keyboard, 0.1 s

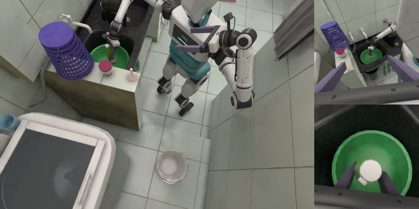R -302 1161 882, -31 92 -23, -56 2 83, 57. L 179 623 582, -73 52 43, 54 7 84, 128. Camera 2021, 6 93 37, 100 -7 0

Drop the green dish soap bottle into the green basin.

R> d1 f20 w3 j1 x6
